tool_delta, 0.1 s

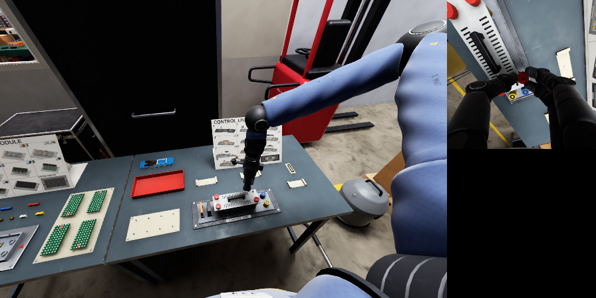R 116 658 457, 0 100 1, 27 -1 96, 11, tips 0 -17 176, 15 16 178, -15 17 178. Base. Head -12 43. Camera 780, 0 68 73, 100 0 0

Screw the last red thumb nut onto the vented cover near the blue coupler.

R479493502500500500489t500505498i500496498m500495498 B500500500 E499500
